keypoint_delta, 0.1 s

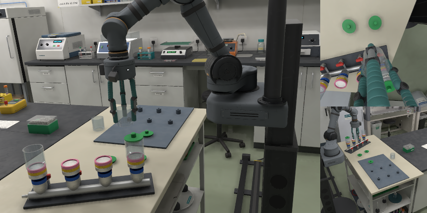R -142 355 1001, 0 100 0, 81 0 59, 55. Base. Camera 564, -2 31 95, 100 6 0

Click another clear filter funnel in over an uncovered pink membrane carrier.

R479496448505499502493501493
